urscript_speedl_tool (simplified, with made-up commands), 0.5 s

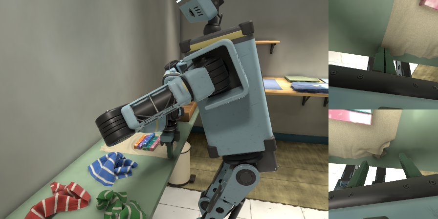R 44 492 1124, 0 100 -1, -4 1 100, 70. L 10 528 925, 2 100 4, 29 -5 95, 1. Base. Camera 548, -1 32 95, 100 3 0

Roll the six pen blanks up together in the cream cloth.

right: speedl(in_tool([0.068, -0.014, -0.022, -0.01, 0.00, -0.68]), a=5)
right: rq_move(93)
left: speedl(in_tool([0.001, -0.001, 0.000, -0.09, 0.00, 0.00]), a=5)
left: rq_move(255)
set_base([0.000, 0.000, 0.000])
